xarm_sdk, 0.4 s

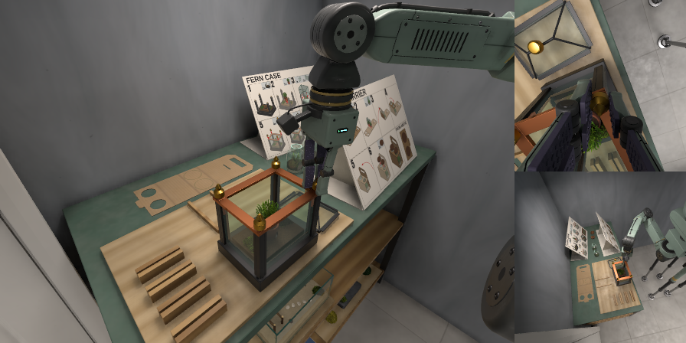R 541 -37 177, 1 0 -100, -93 36 0, 17. Base. Camera 312 295 444, 66 -53 -53, -64 -77 -1
arm.set_servo_cartesian([540.7, -36.7, 176.8, -179.7, 0.2, -111.0])
arm.set_gripper_position(120)
base.move(0.0, 0.0, 0.0)

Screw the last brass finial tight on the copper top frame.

arm.set_servo_cartesian([540.7, -36.6, 175.8, -180.0, -0.2, -111.5])
arm.set_gripper_position(213)
base.move(-0.1, -0.2, 0.0)
